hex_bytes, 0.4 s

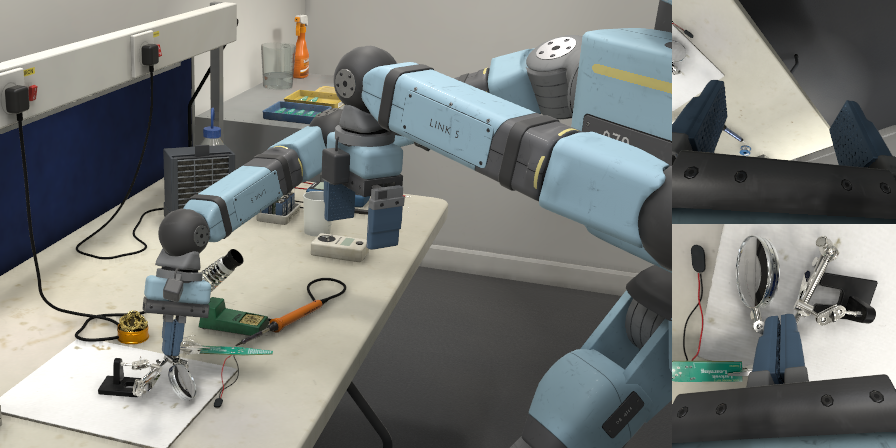R -226 681 1302, -8 93 -35, -96 -16 -22, 1. L 44 388 1074, 0 100 0, 47 0 -88, 94. Camera 747, 1 34 94, 100 -4 0

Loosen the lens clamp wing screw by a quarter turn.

7F37C88068937CA437FFA8007FF800800800800000
